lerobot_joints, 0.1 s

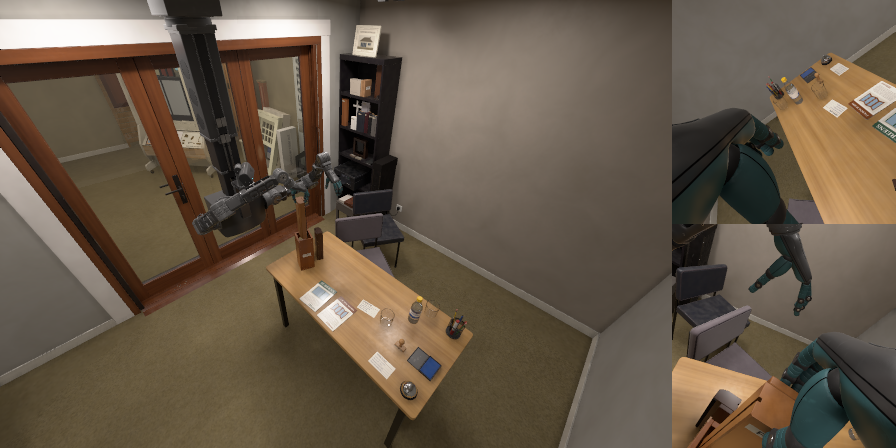R joints 130 -7 -82 67 -60 69 -169, 370 253 573, -1 0 -100, 32 95 0, 43, tips 14 16 124, 21 74 125, 4 75 126, -12 67 122. L joints -6 86 58 105 91 -105 13, 375 514 536, 0 0 -100, -100 0 0, 96, tips 15 12 123, 21 -106 124, 4 -106 125, -13 -107 122. Torso joints 406. Base. Camera 1522 -529 1465, -57 54 -62, 68 73 1
{"right_j1.pos": 129.7, "right_j2.pos": -7.2, "right_j3.pos": -82.4, "right_j4.pos": 67.1, "right_j5.pos": -60.1, "right_j6.pos": 69.2, "right_j7.pos": -168.6, "right_grip.pos": 45, "right_thumb_x.pos": 14.4, "right_thumb_y.pos": 16.1, "right_thumb_z.pos": 124.5, "right_index_x.pos": 20.9, "right_index_y.pos": 74.2, "right_index_z.pos": 125.4, "right_middle_x.pos": 4.3, "right_middle_y.pos": 74.6, "right_middle_z.pos": 125.7, "right_ring_x.pos": -12.3, "right_ring_y.pos": 66.6, "right_ring_z.pos": 121.7, "left_j1.pos": -5.7, "left_j2.pos": 86.5, "left_j3.pos": 57.8, "left_j4.pos": 105.3, "left_j5.pos": 91.5, "left_j6.pos": -105.2, "left_j7.pos": 12.7, "left_grip.pos": 100, "left_thumb_x.pos": 15.0, "left_thumb_y.pos": 12.0, "left_thumb_z.pos": 123.1, "left_index_x.pos": 21.1, "left_index_y.pos": -105.6, "left_index_z.pos": 124.2, "left_middle_x.pos": 4.0, "left_middle_y.pos": -106.2, "left_middle_z.pos": 125.3, "left_ring_x.pos": -12.6, "left_ring_y.pos": -106.9, "left_ring_z.pos": 121.5, "t1.pos": 406.4, "forward.pos": 0.0, "left.pos": 0.0, "turn_left.pos": 0.0}

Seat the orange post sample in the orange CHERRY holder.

{"right_j1.pos": 129.9, "right_j2.pos": -7.3, "right_j3.pos": -82.3, "right_j4.pos": 66.8, "right_j5.pos": -60.0, "right_j6.pos": 69.4, "right_j7.pos": -168.7, "right_grip.pos": 30, "right_thumb_x.pos": 19.3, "right_thumb_y.pos": 61.1, "right_thumb_z.pos": 107.5, "right_index_x.pos": 20.1, "right_index_y.pos": 44.3, "right_index_z.pos": 115.5, "right_middle_x.pos": 4.9, "right_middle_y.pos": 57.5, "right_middle_z.pos": 120.2, "right_ring_x.pos": -12.3, "right_ring_y.pos": 66.6, "right_ring_z.pos": 121.7, "left_j1.pos": -5.7, "left_j2.pos": 86.5, "left_j3.pos": 57.8, "left_j4.pos": 105.2, "left_j5.pos": 91.4, "left_j6.pos": -105.2, "left_j7.pos": 12.6, "left_grip.pos": 100, "left_thumb_x.pos": 15.0, "left_thumb_y.pos": 12.0, "left_thumb_z.pos": 123.1, "left_index_x.pos": 21.1, "left_index_y.pos": -105.6, "left_index_z.pos": 124.2, "left_middle_x.pos": 4.0, "left_middle_y.pos": -106.2, "left_middle_z.pos": 125.3, "left_ring_x.pos": -12.6, "left_ring_y.pos": -106.9, "left_ring_z.pos": 121.5, "t1.pos": 406.6, "forward.pos": 0.0, "left.pos": 0.0, "turn_left.pos": 0.0}
